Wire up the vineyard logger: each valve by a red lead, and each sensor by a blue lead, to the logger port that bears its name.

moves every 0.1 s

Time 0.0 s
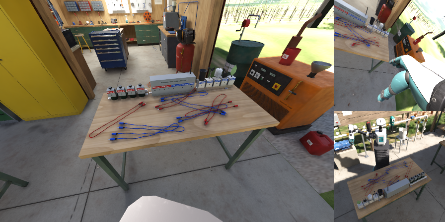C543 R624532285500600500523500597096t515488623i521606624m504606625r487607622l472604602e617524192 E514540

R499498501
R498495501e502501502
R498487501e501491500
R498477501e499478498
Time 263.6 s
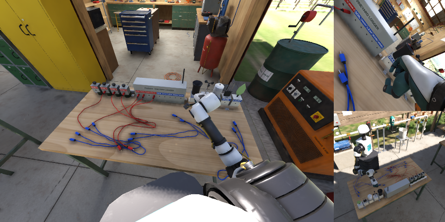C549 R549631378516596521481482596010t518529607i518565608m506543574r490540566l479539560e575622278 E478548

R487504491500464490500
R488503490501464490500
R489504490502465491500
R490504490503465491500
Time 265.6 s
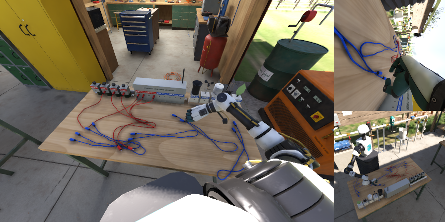C549 R535642365452573549427498431010t518529607i518565608m506543574r490540566l479539560e602595285 E478548

R496509498507471504500
R494511499505477503500
R493511499503484502500
R495507499502491501500
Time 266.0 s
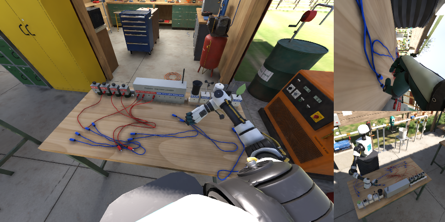C549 R533646364436567538449500414010t518529607i518565608m506543574r490540566l479539560e591604291 E478548

R498502499
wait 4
R499499499
hold
hold
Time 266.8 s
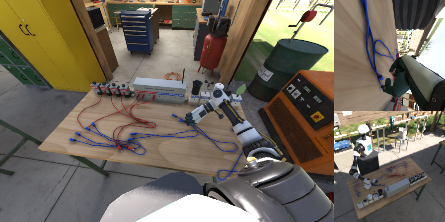C549 R533647364435567537451500413010t518529607i518565608m506543574r490540566l479539560e589605292 E478548

R499499499
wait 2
R495504503500495500500
R489509506500490500500
R484513509500487500500
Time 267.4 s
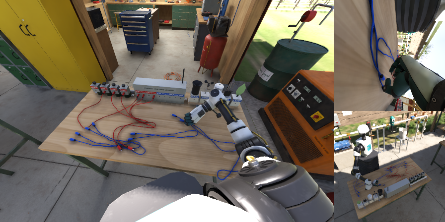C549 R530649365432566532458500409010t518529607i518565608m506543574r490540566l479539560e583607295 E478548

R484514508500488499500
R488514505500492499500
R493513502
R497510500500499500500
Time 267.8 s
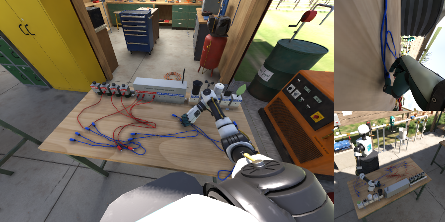C549 R527655367430567525467500406010t518529607i518565608m506543574r490540566l479539560e572610301 E478548

R499507499t500505500i501495500
hold
Ri500495500
Ri500495500
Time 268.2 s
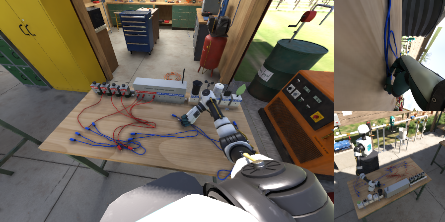C549 R526656367430567525467500406004t517533607i518561608m506543574r490540566l479539560e570610302 E478548

R500500499t500502500i500499500
hold
Rt501501498i501496498
Rt501508495i502489495m500500497r500500497l500500498
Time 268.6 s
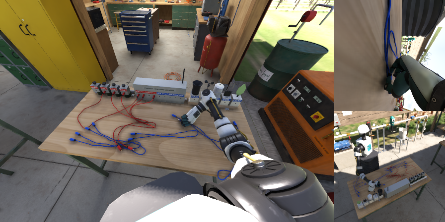C549 R526656367430567525467500406003t517534606i518560608m507543574r490540566l479539560e570610302 E478548

Rt502514492i503484491
Rt502516492i503484491m500500497r500500497l501500497
Ri503484491m500500497r500500497
Rm500500497r500500497l501501497
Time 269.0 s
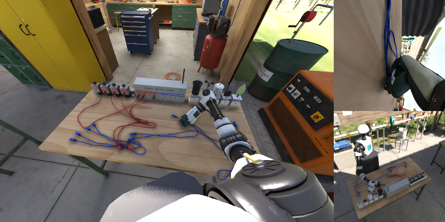C549 R526656367430567525467500406002t517534606i519558608m507543570r490540562l479539556e570610302 E478548

Rt502516491m500500497r500500497
R500499499i503483490m500500497r500500497l500500498
R500498499t502517490m500500497l500500498
R500494499m500500497r500501497l500500498
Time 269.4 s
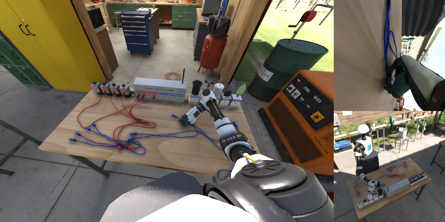C549 R526656367430567525467500406001t518535606i519558608m507543566r490540559l479540553e570610302 E478548

R500489499
R500480500500502500500t502515492i502485491m500501498l500501498
R500473500500505500500t502510495i501489494m500501498r499501498
R501474501500513500500t502507497i501491496
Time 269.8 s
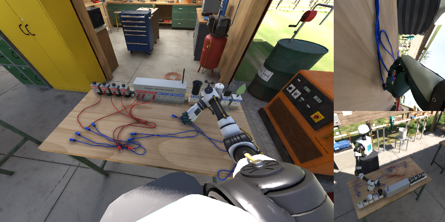C549 R526649367431567528463500407001t517535606i519558608m507544563r490542556l478541551e574609300 E478548

R501480502500521500500t502509496i502490495m500501499r499501499l500501499
R501486502500527500500t502511494i502488493r500502499
R500488503500529500500t502513493i502487492
R499490502501530501500t502514492i499486491r500501500
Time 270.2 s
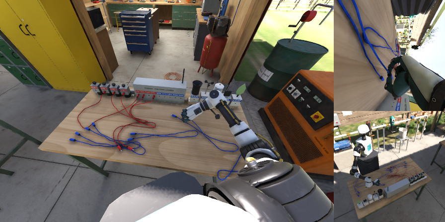C549 R527644370445568549433500425002t516535606i519558608m507545563r490543555l478542550e587607292 E478548

R498491503501530501500t503515492i499485490
R498492502501530500500t503517491i504484489
R498493503500530500500
R500494503500529500500
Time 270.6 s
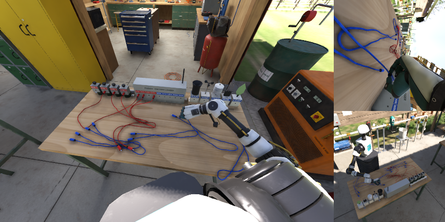C549 R528642372468568567410500457001t517535606i518557608m507545563r490543556l478542550e597604282 E478548

R502494506501528501500
R507496510501528501500
R514498515501527500500
R525501525500526500500
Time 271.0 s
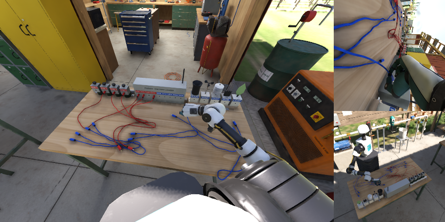C549 R533641377493567574400500491001t517535606i518557608m507545563r490543556l478542550e595609274 E478548

R533503533500524500500
R535504539500518500500t503515493i503485491
R531504540500510499500t503516492i504484490
R524503535t503515492i503485490
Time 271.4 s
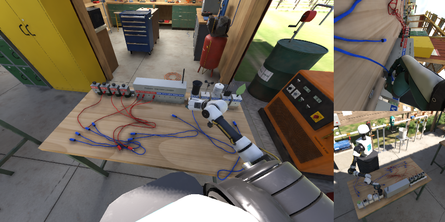C549 R546643391508567573401500512001t517535606i518557608m507545563r490543556l478542550e591611278 E478548

R516502528t503516492
R507500515501501500500t503517491i504484489
Rt502512494i502487492
Rt501508497i501491495m500500499r500500499
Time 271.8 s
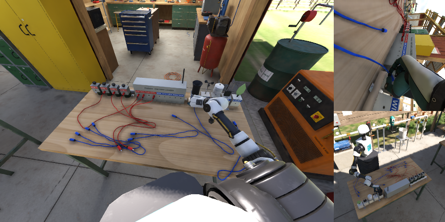C549 R549643397509567574401499513001t517535606i518557608m507545563r490543556l478542550e588611283 E478548

Rt502507497i502492496
hold
R500499499500500499500
R500499500497500496500
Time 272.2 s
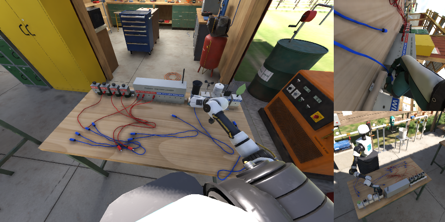C549 R549643397510567574401500513002t518534606i519557609m507545562r490543555l478542550e588611283 E478548

R499499500494500491500
R498498500492501488500
R498498499492501487500
R499498499492502487500
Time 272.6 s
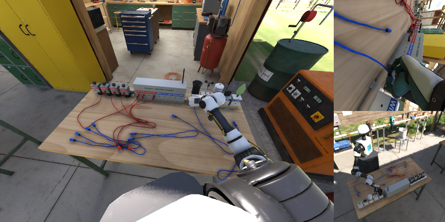C549 R549644397519571568402514513002t518534606i519557609m507545562r490543555l478542550e582613287 E478548

R499499500492501487500
R499500500491501488500
R498499500491501487500t501509496i501491495m500500501r500500501
R499499499492502487500t501508496
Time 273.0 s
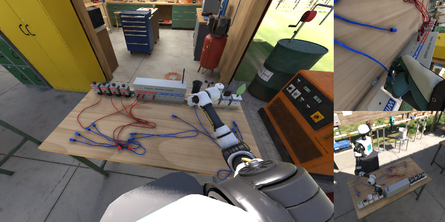C549 R550644397534574558407534511002t517534606i520557609m507545562r490543556l478542550e572616292 E478548

R498499499492502487500
R499499499494501491500
hold
Rt501509496
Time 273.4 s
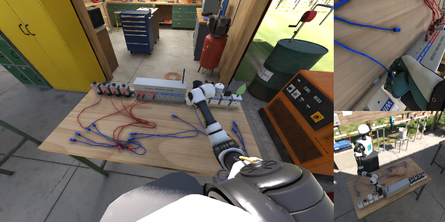C549 R550644396542574553411544510002t517534606i520557608m507545563r490543556l478542550e564617296 E478548

Rt501508496
hold
R499497499502500499500i500492495
R499496499505499499500
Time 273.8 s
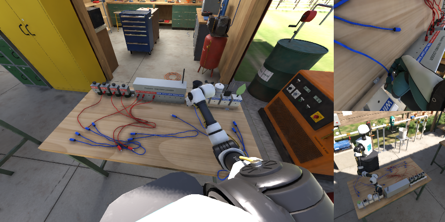C549 R550644397542573554411544510002t517534606i518558608m507545563r490543556l478542550e564617296 E478548

R498496499506499499500
R499497499505499499500
R499497499
hold
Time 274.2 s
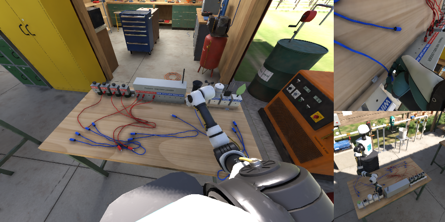C549 R550643397542569559411544512002t517534606i518558608m507545563r490543556l478542550e564618294 E478548

hold
R499499500498500501500
R500500502497499501500
R500499503
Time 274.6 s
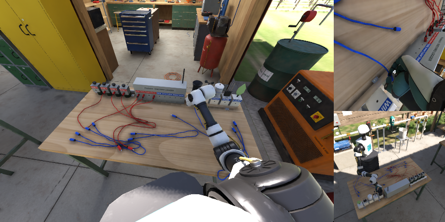C549 R550644397541571557411544510002t517534606i518558608m507545563r490543556l478542550e564617295 E478548

R500498504
R500498504
R500498504
hold
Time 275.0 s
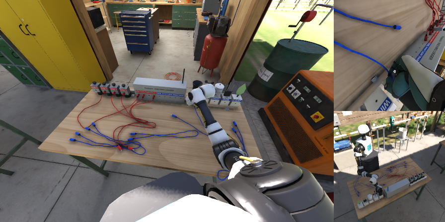C549 R550644399541571557411544510002t517534606i518558608m507545563r490543556l478542550e564617297 E478548

R500497501t501509496i502491495
Rt500510496i502489494
Rt501512495i503487493
Rt501514493i503486491
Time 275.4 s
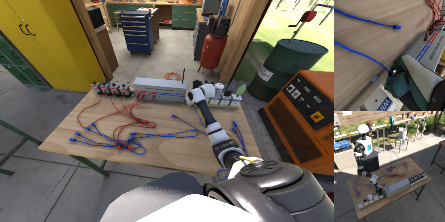C549 R550644399541571557411544510002t517534606i518558608m507545563r490543556l478542550e564616297 E478548

Ri503485491
Rt502518490i504482488
R500498500503499499500t503523485i505478483
R500498501507497499500t503524485
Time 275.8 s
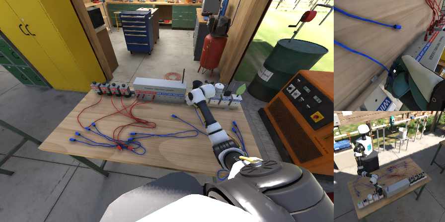C549 R550644399541570559411544510002t517535606i519557608m507545563r490543556l478542550e564617297 E478548

R500498503507497499500i505477483
R501497505
R501496507
R501496509
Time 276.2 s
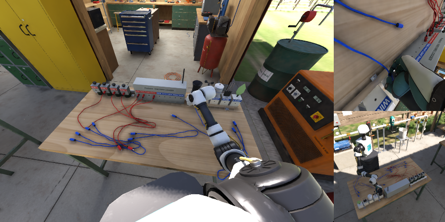C549 R551644401540567563411544510001t517535606i519557608m507545563r490543556l478542550e565617295 E478548

R501496509
R501496510
R502495512
R501495513
